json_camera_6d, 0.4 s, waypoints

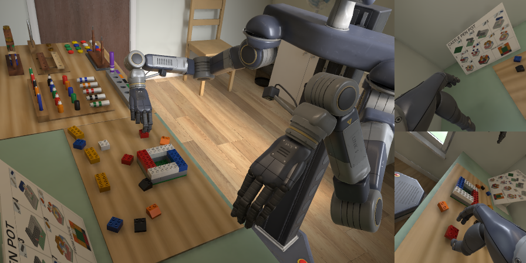R -199 -25 1186, -11 82 55, 35 55 -75, 44, tips 15 17 124, 24 76 126, 7 77 125, -10 40 66, -22 39 59. L 117 131 607, -12 82 55, 74 -30 60, 96, tips 15 12 123, 21 -106 124, 4 -106 125, -13 -107 122, -28 -104 102. Base. Camera 718, 12 -82 -55
{"right": {"position": [-0.199, -0.025, 1.186], "rotation": [0.928, -0.110, 0.355, 0.354, 0.555, -0.753], "gripper": 0.044, "thumb": [0.015, 0.017, 0.124], "index": [0.024, 0.076, 0.126], "middle": [0.007, 0.077, 0.125], "ring": [-0.010, 0.040, 0.066], "little": [-0.022, 0.039, 0.059]}, "left": {"position": [0.117, 0.131, 0.607], "rotation": [-0.665, -0.479, 0.573, 0.738, -0.301, 0.604], "gripper": 0.096, "thumb": [0.015, 0.012, 0.123], "index": [0.021, -0.106, 0.124], "middle": [0.004, -0.106, 0.125], "ring": [-0.013, -0.107, 0.122], "little": [-0.028, -0.104, 0.102]}, "base": [0.000, 0.000, 0.000]}

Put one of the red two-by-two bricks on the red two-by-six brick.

{"right": {"position": [-0.201, -0.012, 1.192], "rotation": [0.925, -0.112, 0.362, 0.360, 0.560, -0.746], "gripper": 0.045, "thumb": [0.015, 0.017, 0.124], "index": [0.023, 0.077, 0.125], "middle": [0.007, 0.077, 0.125], "ring": [-0.010, 0.040, 0.065], "little": [-0.022, 0.039, 0.059]}, "left": {"position": [0.117, 0.131, 0.607], "rotation": [-0.665, -0.480, 0.572, 0.737, -0.301, 0.605], "gripper": 0.096, "thumb": [0.015, 0.012, 0.123], "index": [0.021, -0.106, 0.124], "middle": [0.004, -0.106, 0.125], "ring": [-0.013, -0.107, 0.122], "little": [-0.028, -0.104, 0.102]}, "base": [0.000, 0.000, 0.000]}
